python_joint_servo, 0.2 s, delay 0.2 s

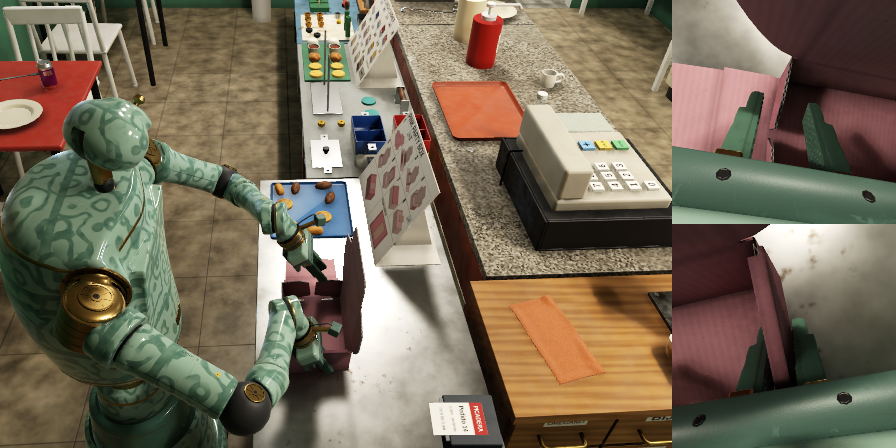R joints 73 29 -97 104 63 -89 -67, 495 -101 841, 45 0 -89, -2 -100 -1, 16. L joints 47 34 -56 118 60 -106 -87, 498 133 918, 55 -8 -83, -7 -100 5, 36. Torso joints 339. Base. Camera 393 -971 2045, 9 75 -66, 99 -10 3
right.servo_j([1.273, 0.511, -1.690, 1.818, 1.108, -1.547, -1.172])
right.gripper.move(0.016)
left.servo_j([0.818, 0.595, -0.983, 2.061, 1.048, -1.857, -1.520])
left.gripper.move(0.036)
torso.move(0.339)
base.move(0.000, 0.000, 0.000)

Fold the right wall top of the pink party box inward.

right.servo_j([1.266, 0.507, -1.699, 1.837, 1.052, -1.578, -1.117])
left.servo_j([0.818, 0.600, -0.979, 2.057, 1.049, -1.845, -1.528])
